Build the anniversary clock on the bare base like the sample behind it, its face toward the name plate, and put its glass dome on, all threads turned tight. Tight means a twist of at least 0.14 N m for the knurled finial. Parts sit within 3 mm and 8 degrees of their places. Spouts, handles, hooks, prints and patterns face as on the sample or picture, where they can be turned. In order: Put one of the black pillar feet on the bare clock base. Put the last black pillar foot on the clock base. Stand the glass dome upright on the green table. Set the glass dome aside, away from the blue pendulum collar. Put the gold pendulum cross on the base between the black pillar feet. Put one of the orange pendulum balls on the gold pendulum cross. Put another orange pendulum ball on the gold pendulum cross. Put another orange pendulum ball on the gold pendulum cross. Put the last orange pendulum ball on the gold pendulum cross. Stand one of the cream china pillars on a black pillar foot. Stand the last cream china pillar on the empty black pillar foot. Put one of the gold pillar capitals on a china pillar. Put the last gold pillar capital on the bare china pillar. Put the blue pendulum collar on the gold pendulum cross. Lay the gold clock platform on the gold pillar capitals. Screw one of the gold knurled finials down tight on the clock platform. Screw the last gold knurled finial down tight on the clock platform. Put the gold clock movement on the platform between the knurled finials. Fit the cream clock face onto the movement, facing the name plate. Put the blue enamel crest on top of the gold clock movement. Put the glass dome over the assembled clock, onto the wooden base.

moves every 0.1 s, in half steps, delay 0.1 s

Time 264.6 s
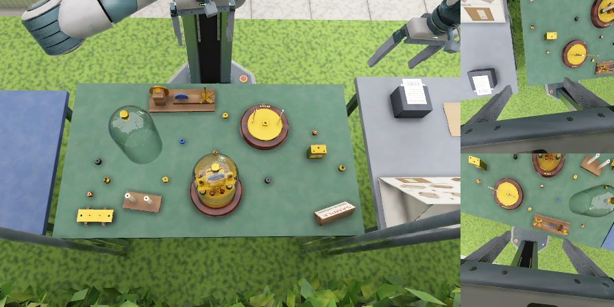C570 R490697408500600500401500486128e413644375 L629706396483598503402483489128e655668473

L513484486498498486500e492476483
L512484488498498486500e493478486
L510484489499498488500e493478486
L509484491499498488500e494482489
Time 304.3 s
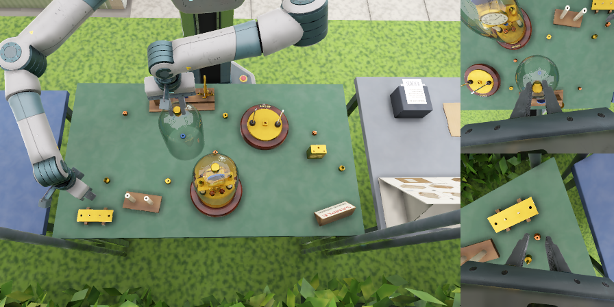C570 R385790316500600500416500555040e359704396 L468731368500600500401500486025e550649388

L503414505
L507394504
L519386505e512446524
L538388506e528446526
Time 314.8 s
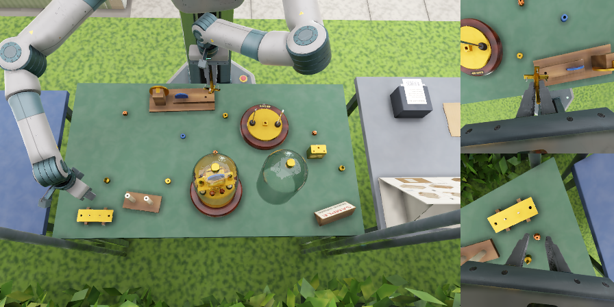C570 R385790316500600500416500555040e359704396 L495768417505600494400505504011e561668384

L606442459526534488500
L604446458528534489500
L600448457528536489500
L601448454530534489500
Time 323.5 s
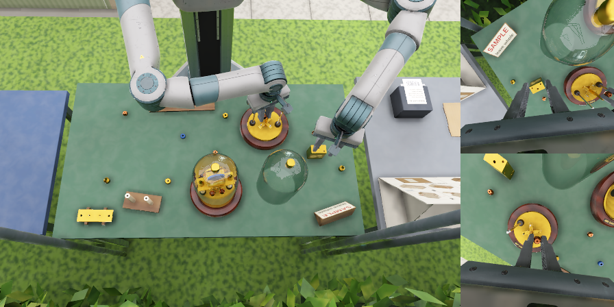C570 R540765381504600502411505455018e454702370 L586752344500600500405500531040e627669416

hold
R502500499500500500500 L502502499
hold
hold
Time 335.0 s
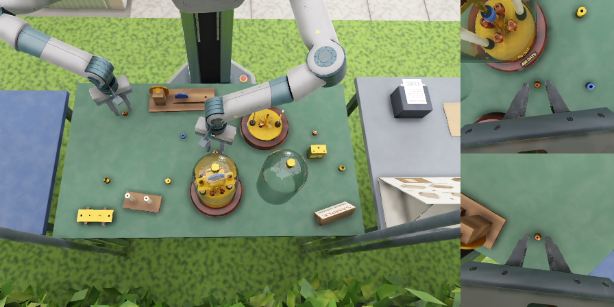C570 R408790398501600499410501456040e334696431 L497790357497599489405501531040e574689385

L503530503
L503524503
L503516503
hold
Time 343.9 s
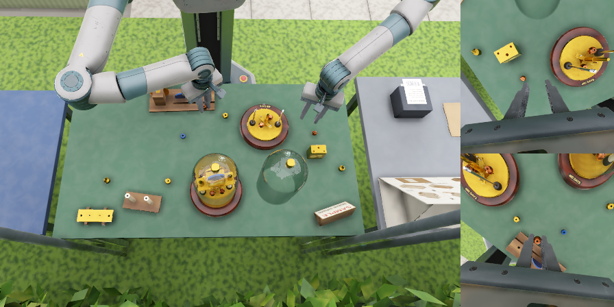C570 R490765389500600499419499441017e407699370 L584775383497600496404498528040e645677440

R619458502499492498500 L544566482505472497500
R617460503500492500500 L525554490503482497500e490522483
R611464504500492498500 L513536497e491514485
R604468504 L502518499e496506491
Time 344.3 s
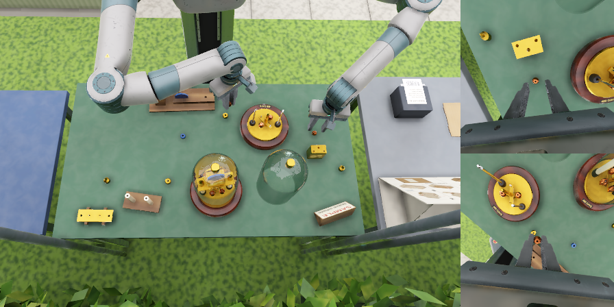C570 R511758389500600499422500437017e430695366 L593787379499600500400499509040e644683438

R600472503499496498500 L498506500498500500500e499504496
R600484503499496498500 L498500501
R598500503498496500500
R578532501
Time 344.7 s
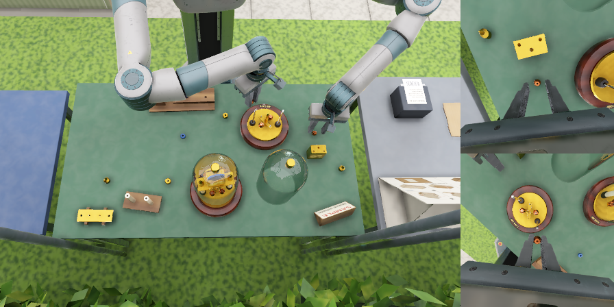C570 R530753390500600499424500435017e449692367 L594790379499600500400499507040e644684437

R545570501499498498500
R516592502
R500590502
R496566501
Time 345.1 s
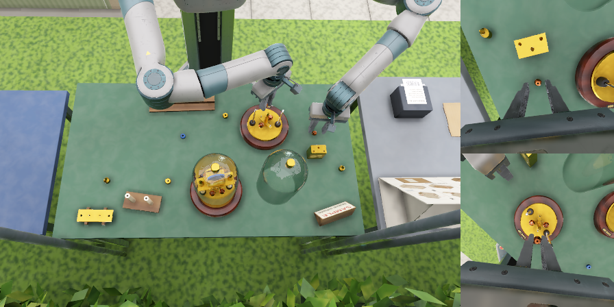C570 R541763390501600499425500434017e458697370 L594790379499600500400499508040e644684437

R498542501
R498520501
R497508503
hold
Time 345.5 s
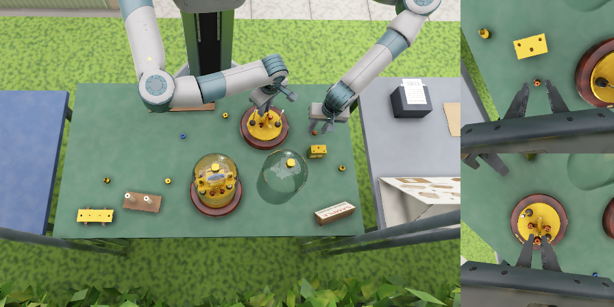C570 R541773390501600499425500434017e458703371 L594790379499600500400499508040e644684437

hold
hold
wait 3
R496498501 L494496500
hold
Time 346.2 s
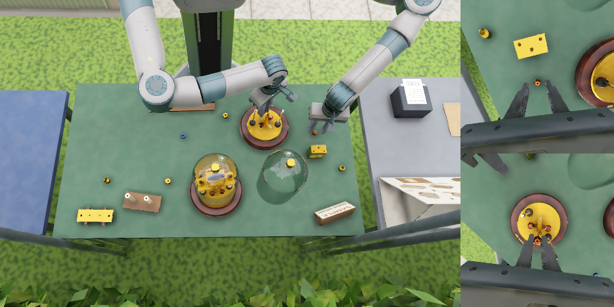C570 R541773390501600499425500434017e457703371 L594790379499600500400499508040e644684437

hold
R496498501 L498498501
hold
hold
R498506501 L500506502
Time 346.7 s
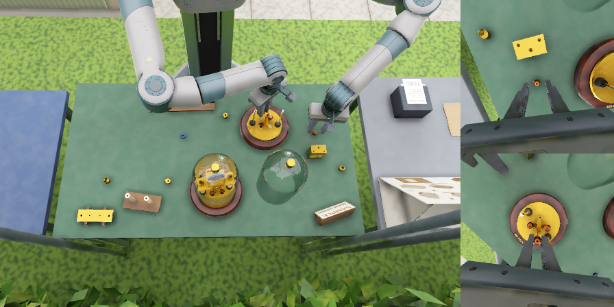C570 R540773390501600499425500434017e457703370 L594790379499600500400499508040e643684436

R498518501 L500516502
R498530501 L500528502
R498534501 L498532501
R497528503 L498526501
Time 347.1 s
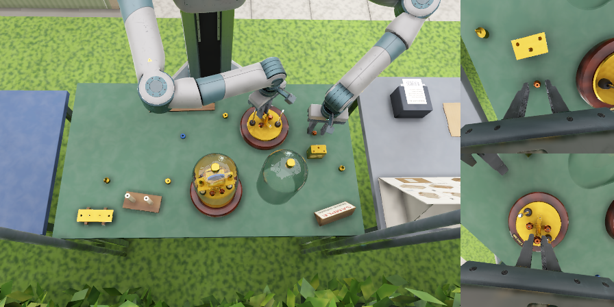C570 R540777390501600499425500434017e457705371 L594793379499600500400499508040e643685436

R497520503 L498516501
R498518501 L500506502
R498520501
R498518501
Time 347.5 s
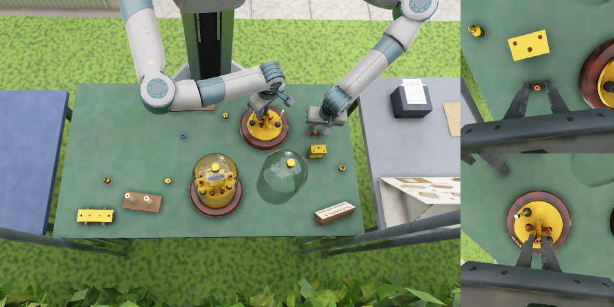C570 R540781390501600499425500434017e457708371 L594796379499600500400499508040e643687435

R498512501
hold
R498500501
hold
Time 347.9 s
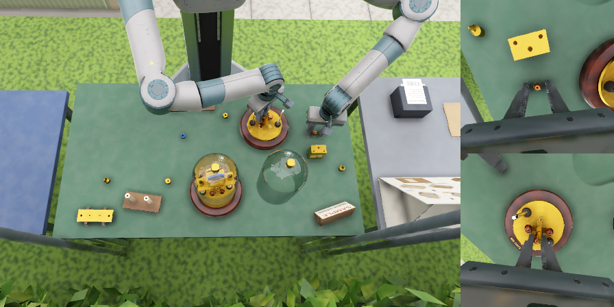C570 R540784390501600499425500434017e457709372 L594797379499600500400499508040e643687435

L498498501500500500460
hold
hold
hold
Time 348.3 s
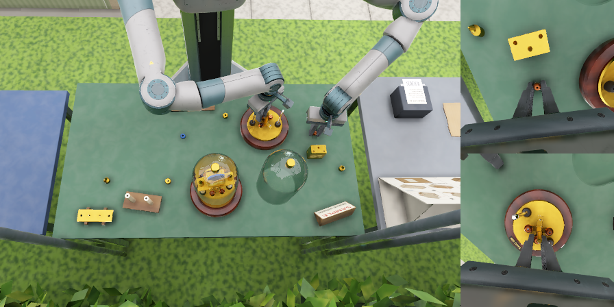C570 R540784390501600499425500434017e457709372 L594797379499600500400499508018e643687435

hold
hold
R498498501500500500510
R498498501500500500507
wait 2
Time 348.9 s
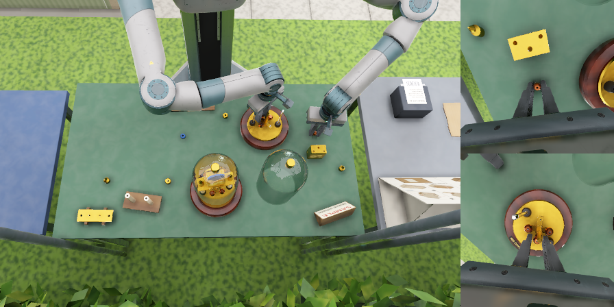C570 R540784390501600499425500434024e457709372 L594797379499600500400499508018e643687435

R500490502
R500476502
R500448502
R498416501
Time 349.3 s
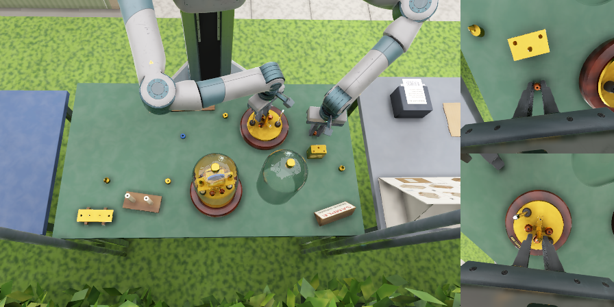C570 R540781390501600499425500434024e457709372 L594797379499600500400499508018e643687435

R498388501
R498372501
R496366501500504502500 L498488501
R492366500500508502500 L498474501500498500500
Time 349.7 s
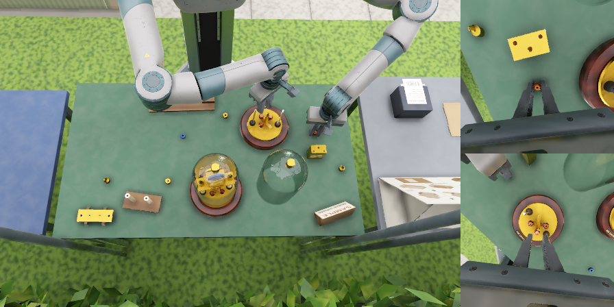C570 R540762389501600499425500434024e457698370 L594797379499600500400499508018e643687435

R478370490502514500500 L490448499500490500500
R458378479502518500500e483452494 L476418498500482500500e499462498
R433398464502520500511e437448488 L452400494500472498500e490454483
R409428452500522500500 L432396491500464498500e481450470
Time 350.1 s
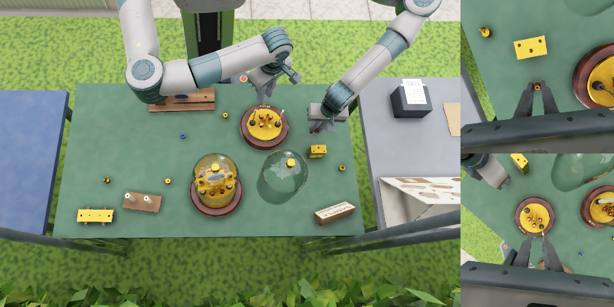C570 R536740387501600499420500440024e455685368 L592787378499600499400499501018e643684436

R392460439500524500500 L418404489502458499500e472456458
R384488437500526500500 L410414487502454500500e463460449
R384506435502526500500 L408422489502454500500e460464446
R384516435501528502500 L407428493500454500500e456464445
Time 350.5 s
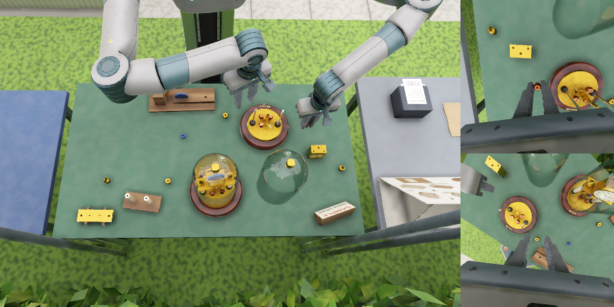C570 R518733376501600499412500453035e437679366 L577771376500600500403500475018e639676430

R384520435500528502500 L405428498500454500500e454462447
R384522437500530502500 L404428504500456500500e449458448
R382522437500530500500 L408432513500460500500e448458452
R383522435500532500500 L418442520500468500500
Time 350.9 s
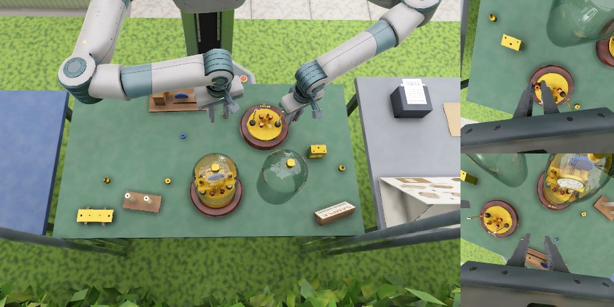C570 R498737365500600499405500469035e416682367 L561758376500600500414500449018e631668421

R385520433500530500500 L433468526500474500500
R388520430500530502500 L450500526502480500500
R393520427500530502500 L466538520500486500500
R394522421500530502500 L481570512
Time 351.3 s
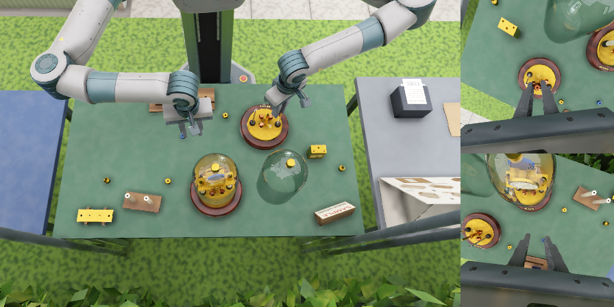C570 R477741352500600500401500487035e397685371 L550754379501600500423501436018e624663415

R399522418500530502500 L492588506500498502500
R403520413500530502500 L500586502e495552486
R410520407500528502500 L501568502
R416520402498526501500 L501544502
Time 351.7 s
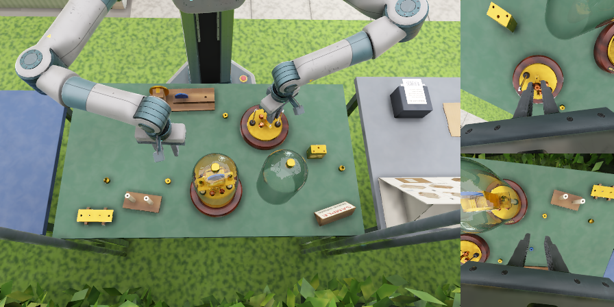C570 R459745337500600501400500506035e386687376 L548768380500600500424500435018e622672411

R423526398498524500500 L500524502
R429538397498524500500
R440558406498522501500
R452580422498520501500
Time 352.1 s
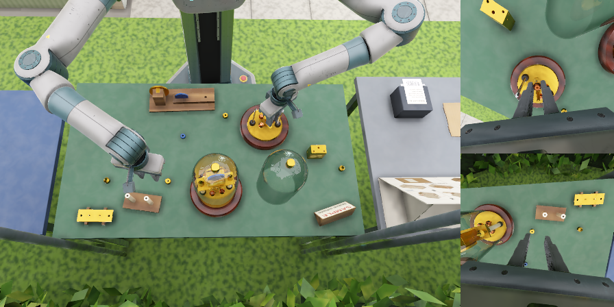C570 R446751319500600501402500521035e384689377 L548773380500600500424500435018e622675410

R467592444498516501500
R482588466498512501500
R491568485
R499544496
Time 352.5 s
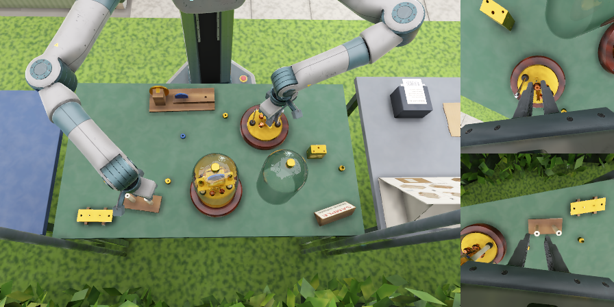C570 R440766309500600501405499531035e387696376 L548773380500600500424500435018e622675410

R502522500
R501508502
R501500502
hold
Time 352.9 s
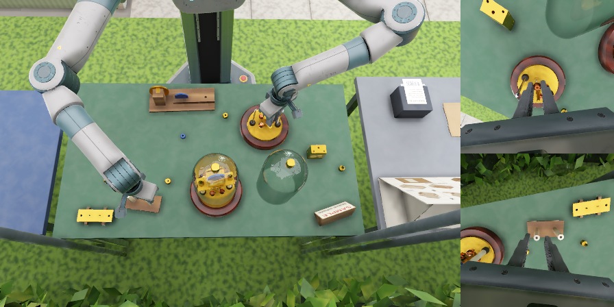C570 R440771308499600500405499531035e388699376 L548773380500600500424500435018e622675410

hold
hold
hold
R503498503 L501498504
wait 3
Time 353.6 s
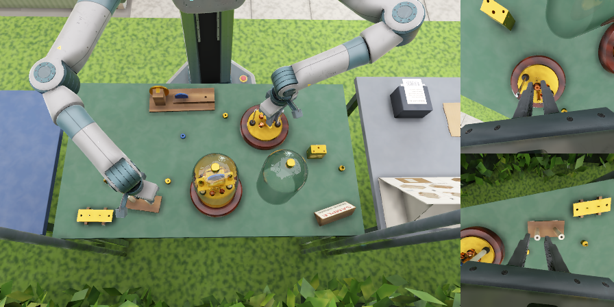C570 R440771308499600500405499531035e388699376 L548773380500600500424500435018e622675410

R499506504 L501508502
R499518504 L501518502
R499534504 L501530502
R501546504 L502536500
R501546504 L502530500
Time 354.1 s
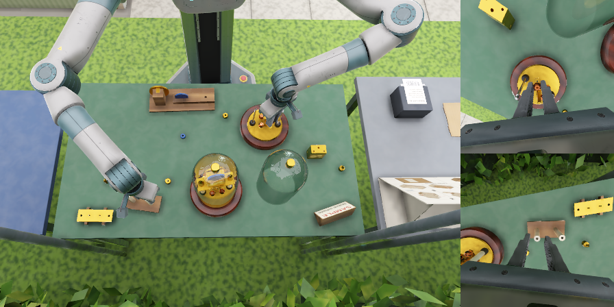C570 R440774309499600500405499531035e388700376 L549776380500600500424500435018e622677410

R501540502 L500524502
R500528502 L500520502
R500518502 L500520502
L501516502
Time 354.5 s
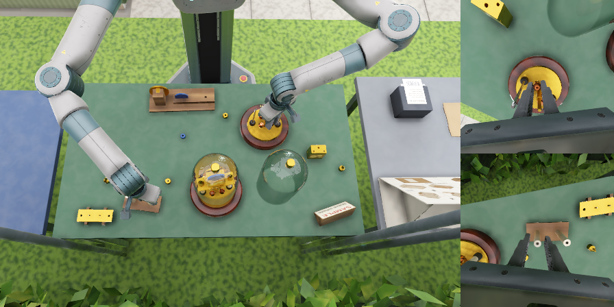C570 R440782309499600500405499531035e389704376 L549781380500600500424500435018e621680409

L500510502
L500504502
hold
hold
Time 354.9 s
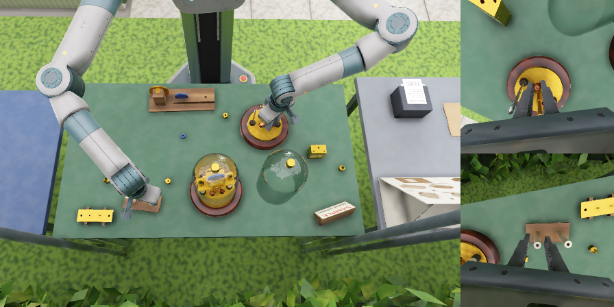C570 R440783309499600500405499531035e389705377 L549784380500600500424500435018e621682409

R500498502500502500464
hold
R500498502500500500500
hold
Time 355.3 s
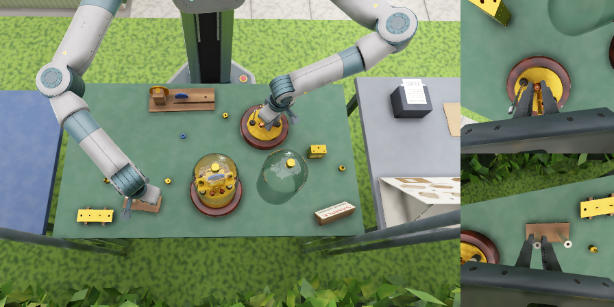C570 R440783309499600500405499532015e389705377 L549784380500600500424500435018e621682409

hold
hold
L501500502500500500510
L501500502500500500506
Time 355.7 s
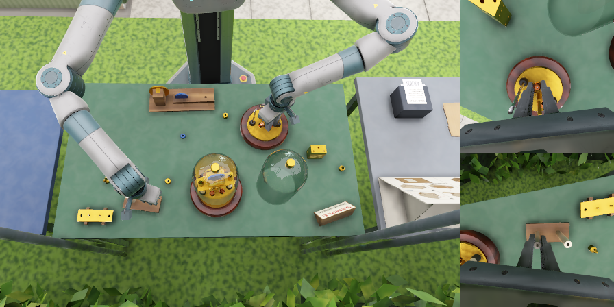C570 R440783309499600500405499531015e389705377 L549784380500600500424500435018e621682409

hold
L500498502
R501490504 L500490502
R501476504 L500478502e495480497
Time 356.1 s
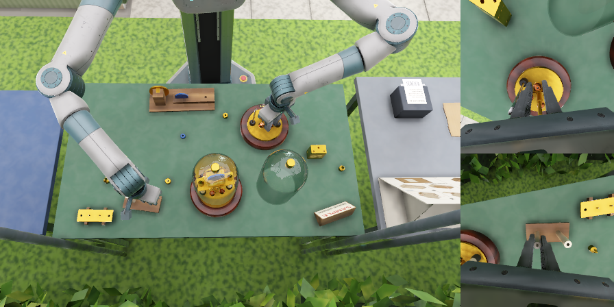C570 R440783309499600500405499531015e389705377 L549784380500600500424500435024e621682409

R501446502 L500452502e501464502
R501414502 L500422502
R502388507 L499396504
R507372514 L500380502
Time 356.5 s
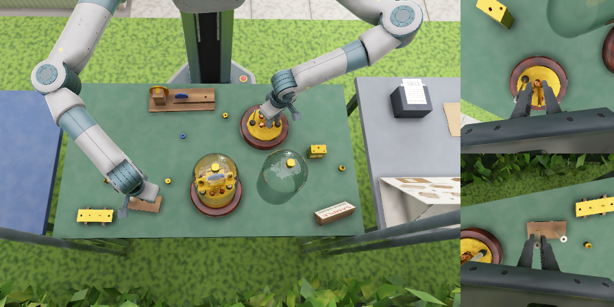C570 R440773309499600500405499531015e388701376 L549775380500600500424500435024e622677410

R513372528 L503380503
R525378546 L511388499e509434523
R538398570 L527406490
R549424589500500500500 L553430480500498500500
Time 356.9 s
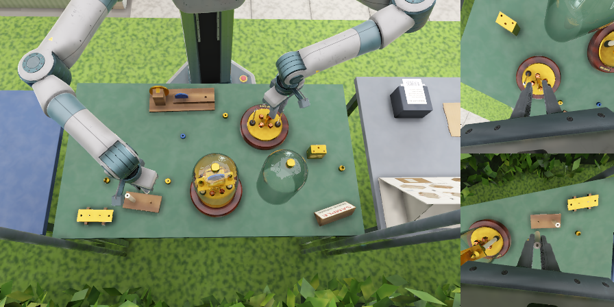C570 R443751314499600499405500531015e385691376 L550754380500600500424500435024e624665414

R560452604 L575456466500498500518
R571474609e500488500 L592482447e524502527
R582486608 L597496430500498498500e523512522
R589490603500500500500 L594504417e512516509
